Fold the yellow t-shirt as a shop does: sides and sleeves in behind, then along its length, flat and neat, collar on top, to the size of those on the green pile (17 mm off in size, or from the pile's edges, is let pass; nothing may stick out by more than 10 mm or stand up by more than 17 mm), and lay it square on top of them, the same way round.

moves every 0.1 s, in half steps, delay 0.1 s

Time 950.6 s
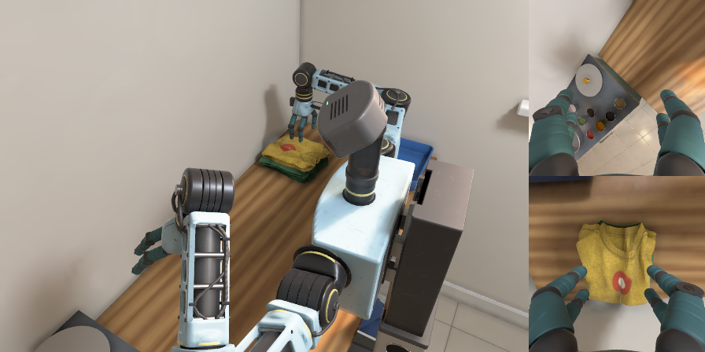C540 R525709565499600501446500416076t519455631i519546631m481547631r481453631e591665527 L454649366461591516592537517112t519566631i519434631m481434631r481567631e479649300

R479508502t500512500i500488500m500489500r500512500
R477508502500498500500t500512500i500488500m500489500r500512500
R477510502t500512500i500488500m500488500r500512500
R477510504t500512500i500488500m500488500r500512500
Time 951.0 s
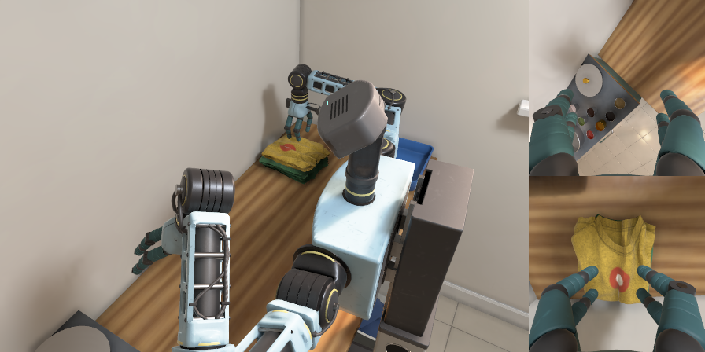C540 R521710566500600501446500416047t519470631i519533631m481535632r481466631e588665528 L454649366461591516592537517112t519566631i519434631m481434631r481567631e479649300

R477510504t500512500i500487500m500487500r500512500
R479510504500500500500t500512500i500487500m500487500r500512500
R477512502t500505500i500488500m500487500r500512500
R477512502t500505500i500494500m500493500r500506500
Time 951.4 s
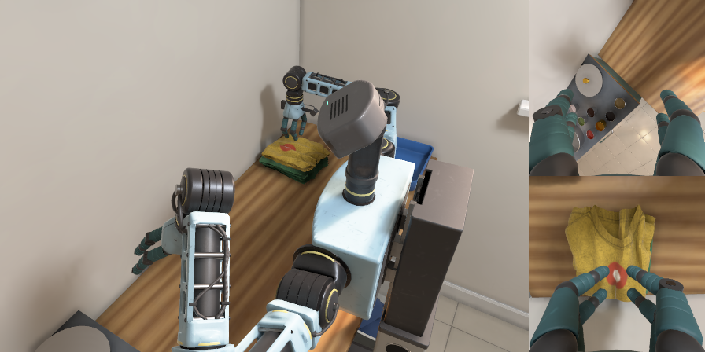C540 R517712567500600500447500415018t519484631i519519631m481520632r481480631e584666530 L454649366461591516592537517112t519566631i519434631m481434631r481567631e479649300

R477512504500500500500t500503500i500495500m500493500r500506500
R477512504t500504499i500495498m500494498r500505498
R477512504t500511495i500483492m500483492r500516493
R479512504t500501500i500499500m500499500r500502500
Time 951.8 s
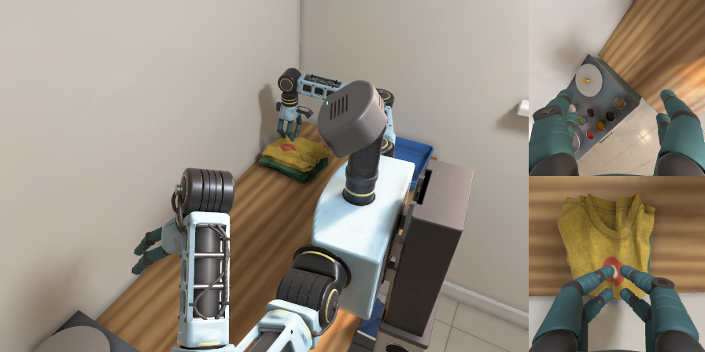C540 R513715567500600500447500415005t519490631i519511631m481511632r481488631e580666531 L454649366461591516592537517112t519566631i519434631m481434631r481567631e479649300

R479512504t500498501
R481514505
R479514504
R481514505m500501500
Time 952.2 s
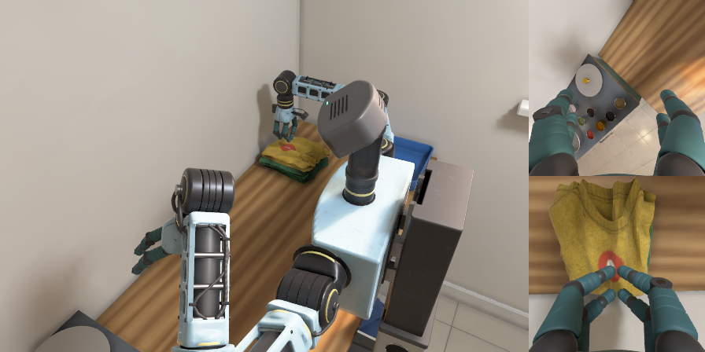C540 R509717568500600500447500415002t519491631i519509631m481509631r481491631e576667531 L454649366461591516592537517112t519566631i519434631m481434631r481567631e479649300

R481512503
R483512503
R483512503
R485512503
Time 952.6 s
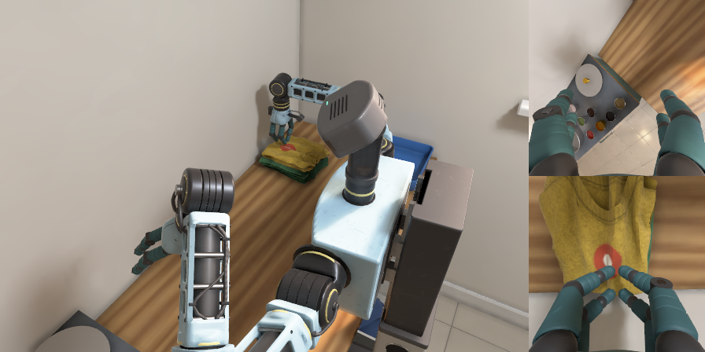C540 R506720569500600500447500415003t519490631i519510631m481510631r481490631e572668532 L454649366461591516592537517112t519566631i519434631m481434631r481567631e479649300

R485510503
R487510504
R487510502
R489508502
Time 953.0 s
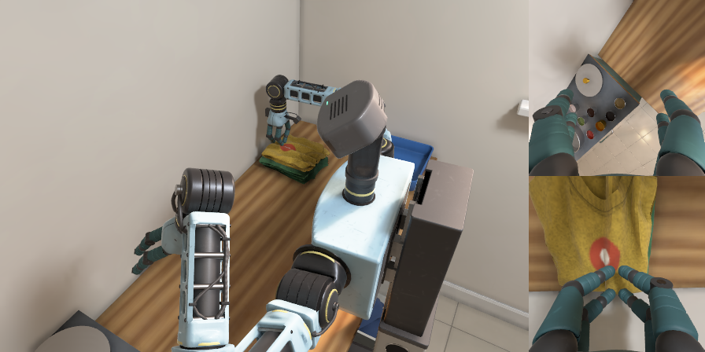C540 R503722570500600500447500415003t519490631i519510631m481510631r481490631e569668532 L454649366461591516592537517112t519566631i519434631m481434631r481567631e479649300

R491508503
R494504501
hold
hold
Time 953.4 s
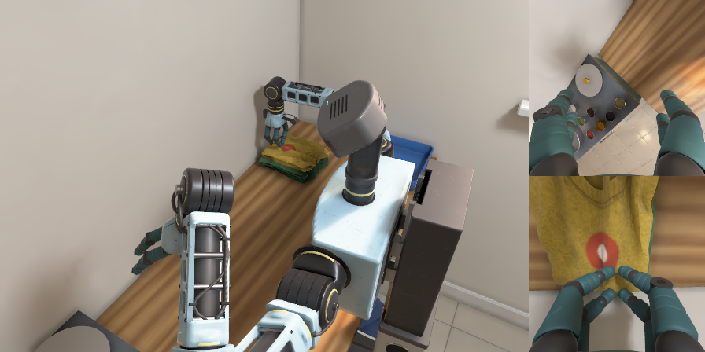C540 R501723571500600500447500415003t519490631i519510631m481510631r481490631e567669532 L454649366461591516592537517112t519566631i519434631m481434631r481567631e479649300

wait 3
R502500498
R502504498
R502508498
R500510498
